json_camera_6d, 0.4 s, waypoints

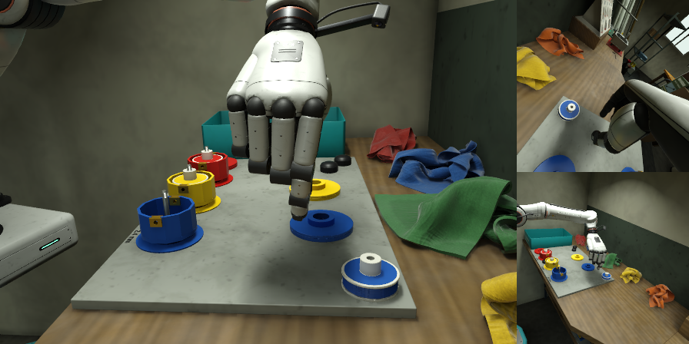R 52 26 488, 3 95 31, -19 31 -93, 21, tips 21 37 176, 22 97 178, 9 61 105, -14 57 94, -31 55 85. Base. Camera 1095, -5 -95 -30
{"arm": {"position": [0.052, 0.026, 0.488], "rotation": [0.981, 0.033, -0.189, -0.190, 0.311, -0.931], "gripper": 0.021, "thumb": [0.021, 0.037, 0.176], "index": [0.022, 0.097, 0.178], "middle": [0.009, 0.061, 0.105], "ring": [-0.014, 0.057, 0.094], "little": [-0.031, 0.055, 0.085]}, "base": [0.000, 0.000, 0.000]}

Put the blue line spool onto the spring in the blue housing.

{"arm": {"position": [0.129, 0.062, 0.454], "rotation": [0.970, -0.121, 0.209, 0.235, 0.285, -0.929], "gripper": 0.021, "thumb": [0.021, 0.037, 0.176], "index": [0.021, 0.096, 0.178], "middle": [0.009, 0.061, 0.105], "ring": [-0.014, 0.057, 0.094], "little": [-0.030, 0.055, 0.085]}, "base": [0.000, 0.000, 0.000]}
